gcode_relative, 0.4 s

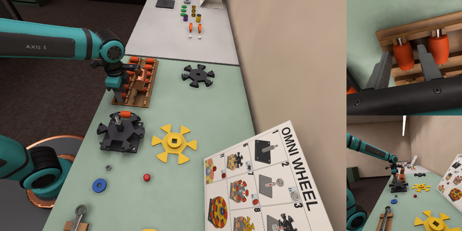R 387 256 30, 0 0 -100, 7 100 0, 42. Camera 590 -260 581, 3 60 -80, 100 2 5

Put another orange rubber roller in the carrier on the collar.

G91 G1 X0.0 Y-0.2 Z8.0 A0.0 B0.0 C0.0 S0.0
